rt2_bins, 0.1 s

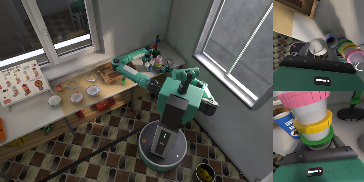R 604 368 20, 19 92 -34, 98 -20 -1, 87. L 460 462 153, 1 1 -100, 92 -38 0, 64. Base. Camera -931 -5 1618, 55 23 -80, 42 -91 3

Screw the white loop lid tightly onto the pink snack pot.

0 128 128 128 128 128 128 66 143 119 139 128 127 157 121 128 128 128
